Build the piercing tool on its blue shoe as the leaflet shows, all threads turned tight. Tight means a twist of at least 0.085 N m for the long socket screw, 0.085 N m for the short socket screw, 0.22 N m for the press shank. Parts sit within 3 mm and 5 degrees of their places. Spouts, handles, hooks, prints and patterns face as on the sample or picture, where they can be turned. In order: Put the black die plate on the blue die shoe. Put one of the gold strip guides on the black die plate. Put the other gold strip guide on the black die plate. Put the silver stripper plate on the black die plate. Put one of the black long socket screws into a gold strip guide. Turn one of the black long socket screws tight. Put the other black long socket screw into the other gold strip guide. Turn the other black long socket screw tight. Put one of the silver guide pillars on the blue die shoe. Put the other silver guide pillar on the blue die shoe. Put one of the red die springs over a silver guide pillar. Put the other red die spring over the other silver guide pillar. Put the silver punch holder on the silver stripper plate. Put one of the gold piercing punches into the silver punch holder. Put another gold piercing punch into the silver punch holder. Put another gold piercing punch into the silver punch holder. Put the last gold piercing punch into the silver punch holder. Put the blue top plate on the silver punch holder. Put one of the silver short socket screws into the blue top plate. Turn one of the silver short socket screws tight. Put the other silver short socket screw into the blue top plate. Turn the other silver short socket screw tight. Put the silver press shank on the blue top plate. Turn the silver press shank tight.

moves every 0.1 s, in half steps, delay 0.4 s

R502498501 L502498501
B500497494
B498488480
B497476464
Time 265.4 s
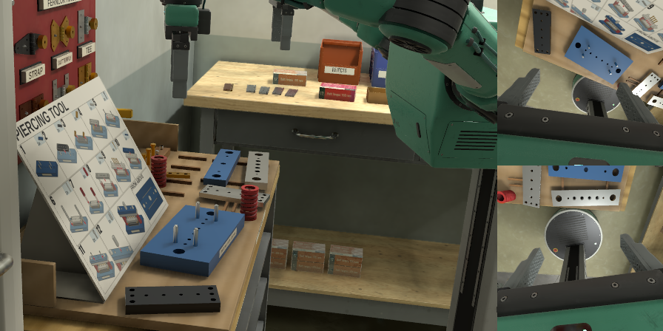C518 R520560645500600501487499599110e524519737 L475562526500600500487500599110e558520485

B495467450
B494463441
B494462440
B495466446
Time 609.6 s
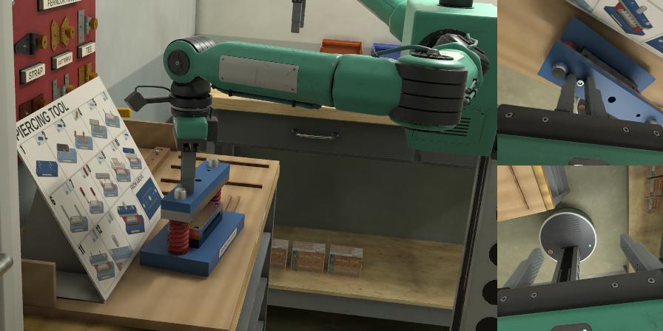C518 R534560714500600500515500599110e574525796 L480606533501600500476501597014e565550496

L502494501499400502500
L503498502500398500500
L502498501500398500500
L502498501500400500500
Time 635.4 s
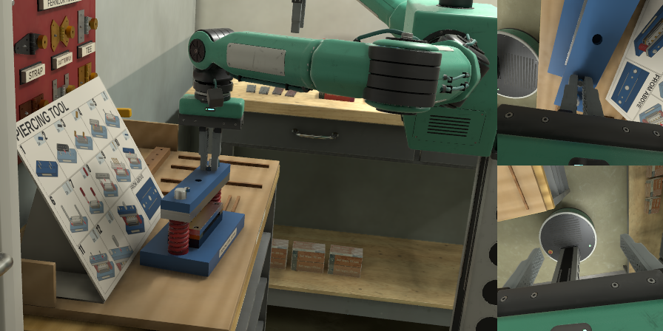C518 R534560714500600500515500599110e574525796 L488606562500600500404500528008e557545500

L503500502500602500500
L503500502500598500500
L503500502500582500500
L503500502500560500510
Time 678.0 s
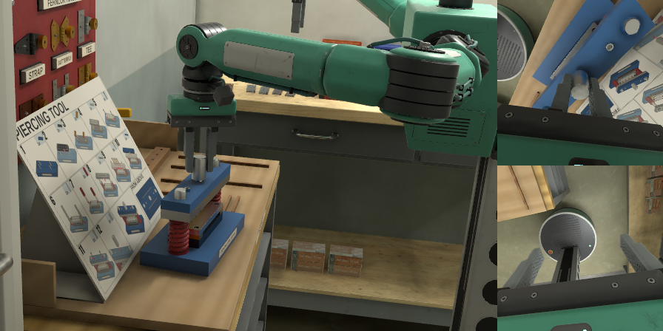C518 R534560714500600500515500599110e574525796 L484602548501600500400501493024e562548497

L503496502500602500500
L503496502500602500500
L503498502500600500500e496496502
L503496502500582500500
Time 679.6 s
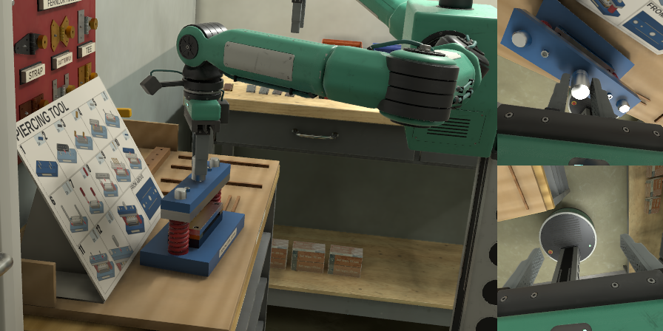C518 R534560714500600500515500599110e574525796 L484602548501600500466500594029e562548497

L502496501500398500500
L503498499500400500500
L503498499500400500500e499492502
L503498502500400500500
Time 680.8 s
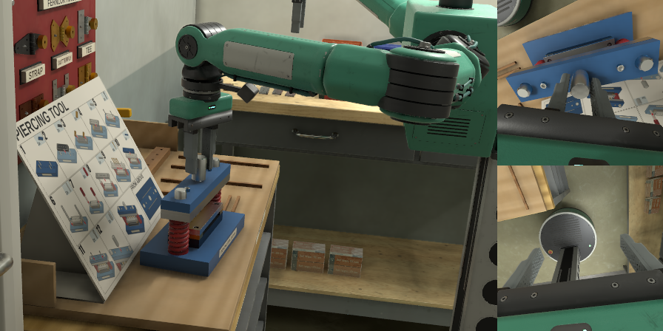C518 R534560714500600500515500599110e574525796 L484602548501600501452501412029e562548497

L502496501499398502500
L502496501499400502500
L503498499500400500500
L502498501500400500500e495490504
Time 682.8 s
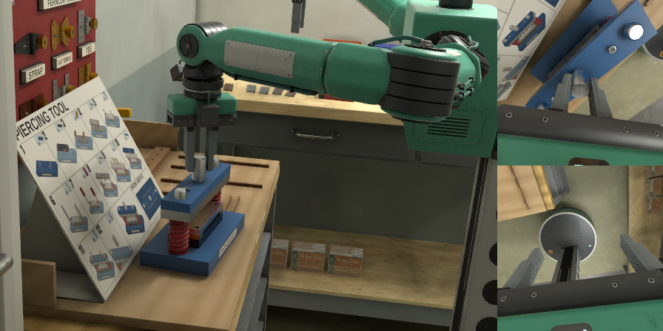C518 R534560714500600500515500599110e574525796 L484602548500600500596500529024e562547497

L503498502502602501500
L503498502502602501500
L503498502502602501500e496498502
L503498502502602501500
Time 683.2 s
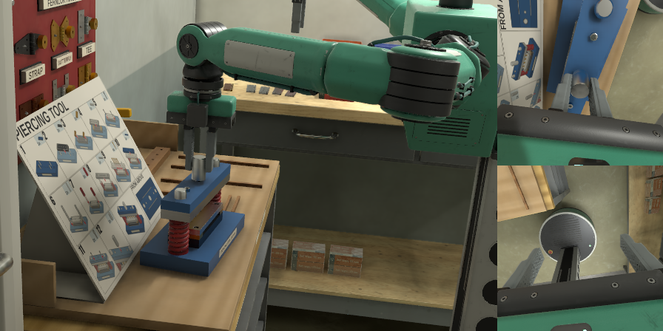C518 R534560714500600500515500599110e574525796 L484602548500600500594500467024e562547497

L503498502502602501500
L503498502502602501500
L503498502502602501500e495494504
L503498502503602499500
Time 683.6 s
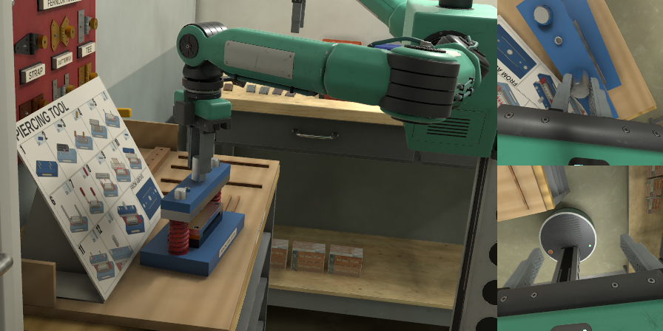C518 R534560714500600500515500599110e574525796 L484602548500600500544500410024e562547497

L503498502501604498500
L503498502500602500500
L503498502503602499500
L503498502501602498500e497498501
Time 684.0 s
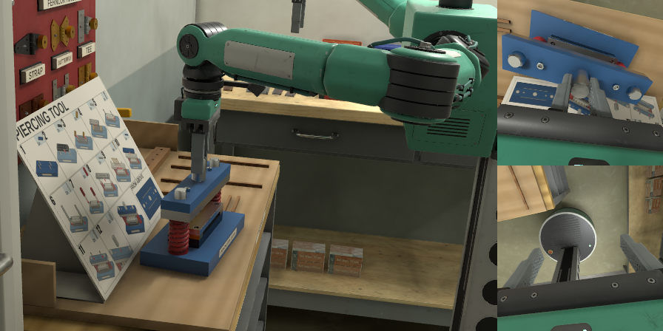C518 R534560714500600500515500599110e574525796 L484602548500600500468500405024e562547497

L503498502500602500500
L503498502500602500500
L503498502501602498500e496496502
L503498502501604498500
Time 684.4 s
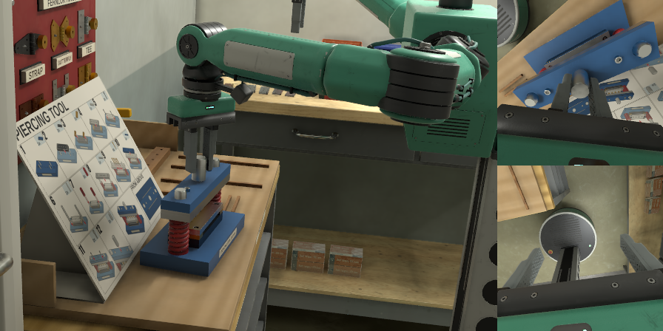C518 R534560714500600500515500599110e574525796 L484602548501600500410501456024e562548497

L503498502500604500500
L503498502500602500500
L503498502501602498500e496492502
L503498502501602498500
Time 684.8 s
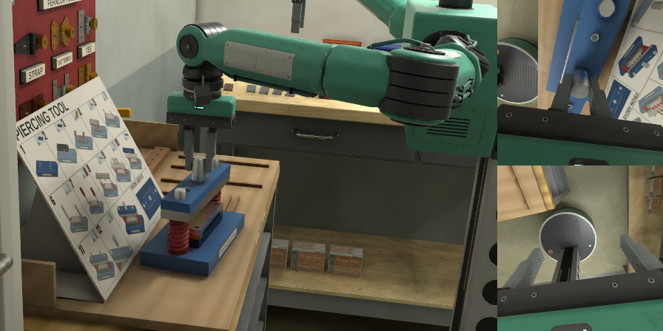C518 R534560714500600500515500599110e574526796 L484602548500600500405500532024e562548497

L503498502500598500500
L503498502500582500500
L503498502500560500510
L503498502500526500505
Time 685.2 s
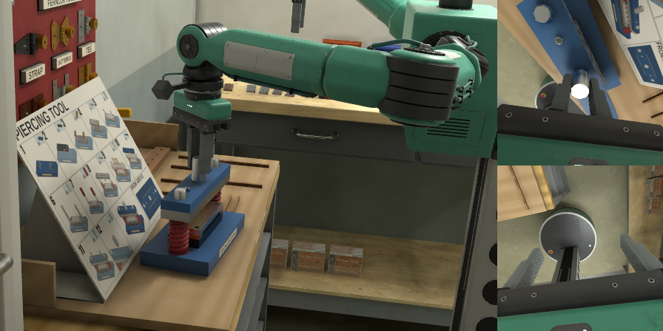C518 R534560714500600500515500599110e574525796 L484602548500600500455500589024e562548497

L502498501500498500500
L502498501500482500500
L502498501500472500500
L502498501500458500500
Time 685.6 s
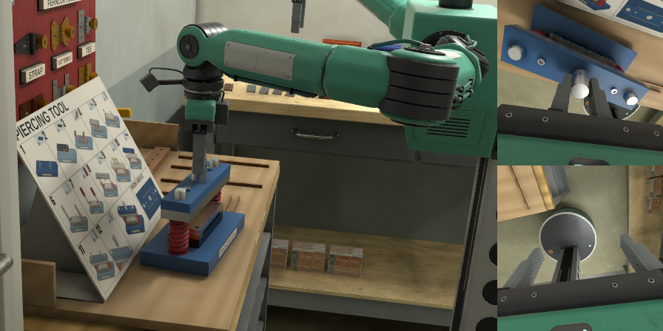C518 R534560714500600500515500599110e574525796 L484602548500600500508500600034e562549497

L503496499500440500500e495490504
L503496499500422500500
L502496501500408500500
L503498502500402500500
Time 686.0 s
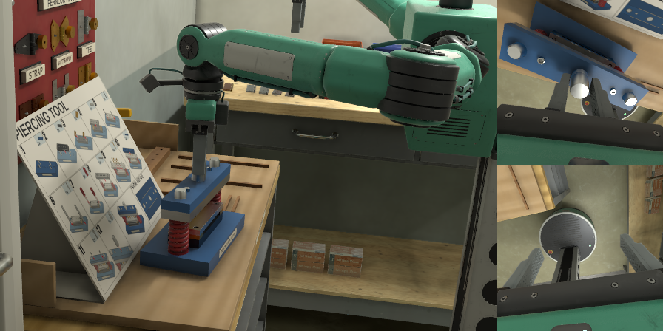C518 R534560714500600500515500599110e574525796 L484602548500600500491500600029e562549497

L503498502500400500500
L502498501500398500500e496494502
L502498501500398500500
L502496501500400500500
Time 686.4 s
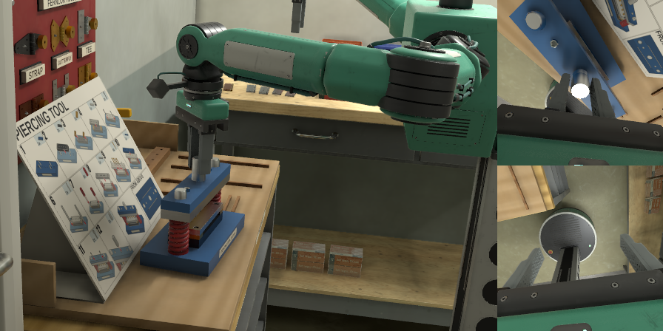C518 R534560714500600500515500599110e574525796 L484602548501600500435500576029e562548497

L504498501500400500500
L502498501500400500500
L502498501498400499500e496492502
L502498501498398499500
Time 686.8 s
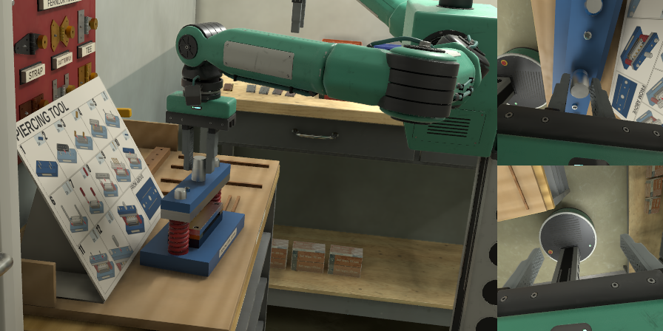C518 R534560714500600500515500599110e574525796 L484602548501600501400501509029e562548497

L503496502500398500500
L503498502500400500500
L502498501500400500500e495492504
L502496501499400502500
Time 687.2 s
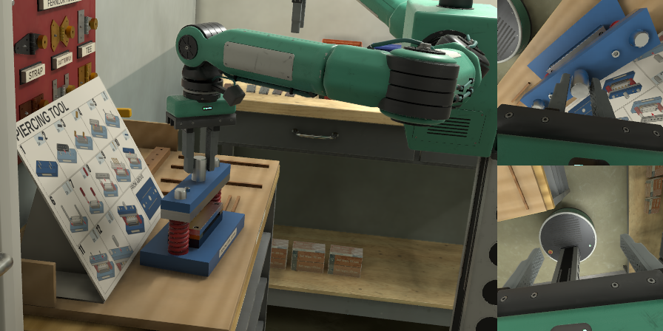C518 R534560714500600500515500599110e574525796 L484602548501600501422501437029e562548497

L502496501497400501500
L504498501498400499500
L502498501500400500500
L502498501500400500500e500494500
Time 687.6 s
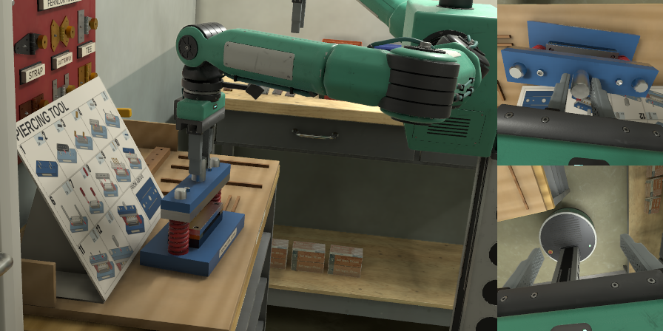C518 R534560714500600500515500599110e574525796 L484602548501600501488501401029e562547497

L502498501500400500500
L503496502500400500500
L504496501500400500500
L503498499500400500500e495492504
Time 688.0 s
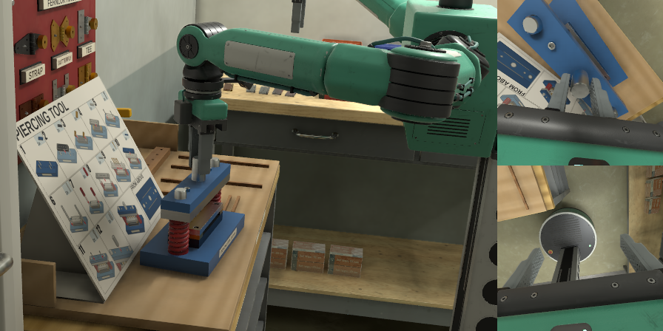C518 R534560714500600500515500599110e574525796 L484602548500600501561500421029e562547497

L502498501500402500500
L502496501500418500500
L503498502498440499500
L502498501498468499500
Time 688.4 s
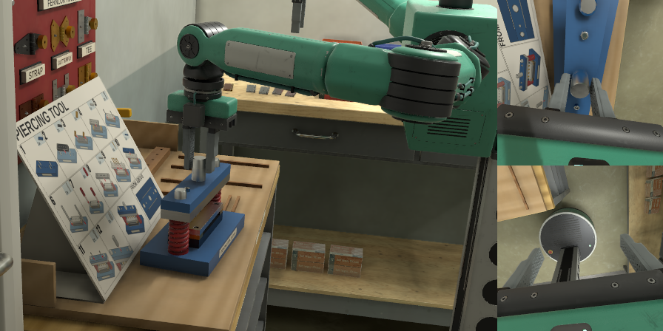C518 R534560714500600500515500599110e574525796 L484602548500600501599500485029e563547497

L502498501500490500500
hold
hold
hold
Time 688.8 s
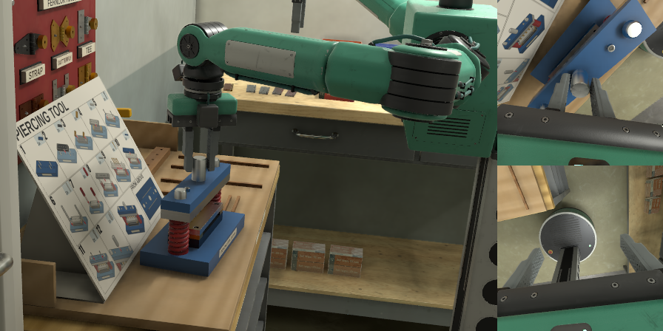C518 R534560714500600500515500599110e574525796 L484602548500600500592500539029e562547498

L503496502500510500492
L503496502500522500500
L503498502500540500500
L503498502500558500500
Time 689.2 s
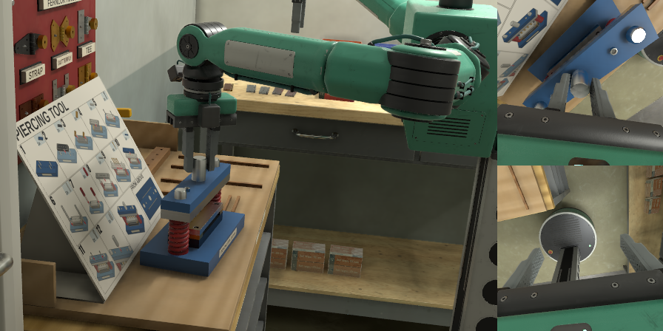C518 R534560714500600500515500599110e574525796 L484602548500600500591500541029e562547497

L503498502500580500500e496496502
L503498502500596500500
L503498502500600500500
L502498501502602501500
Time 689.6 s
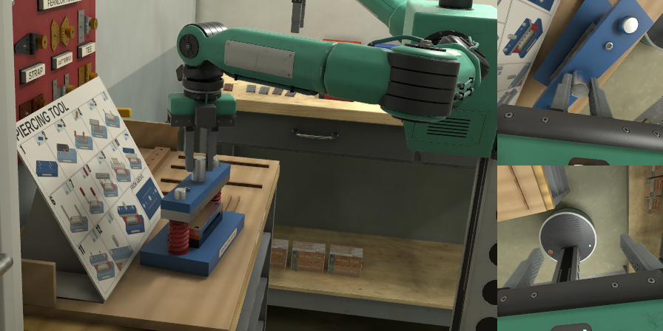C518 R534560714500600500515500599110e574525796 L484602548500600500599500512024e562547497

L503498502502602501500e499494502
L503498502500602500500
L503498502500602500500
L503498502502602501500
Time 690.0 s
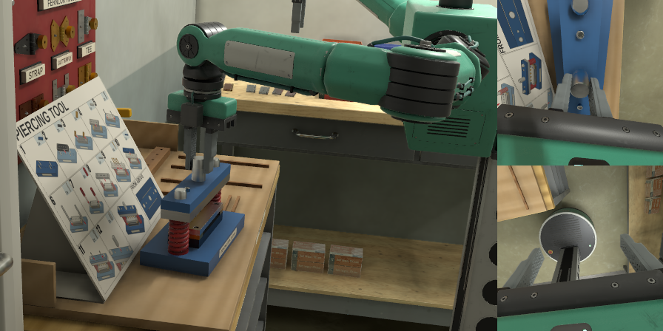C518 R534560714500600500515500599110e574525796 L484602548500600500581500441024e562548497

L503498502500602500500
L503498502500602500500e496494502
L503498502502602501500
L503498502500602500500
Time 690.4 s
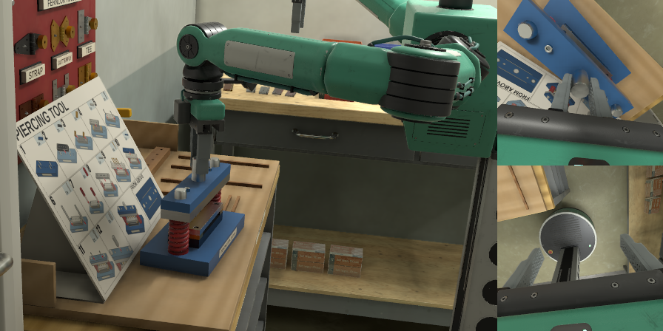C518 R534560714500600500515500599110e574525796 L484602548500600500516500401024e562548497

L503498502501602498500
L503498502501602498500
L503498502500602500500e496496502
L503498502500602500500
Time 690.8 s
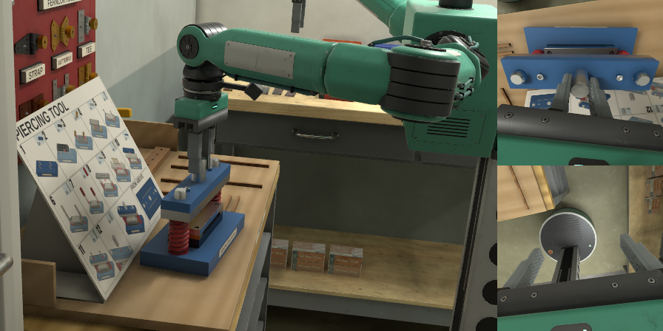C518 R534560714500600500515500599110e574525796 L484602548500600500442500419024e562548497

L503498502501602498500
L503498502501602498500
L503498502500602500500e496496502
L503498502500604500500
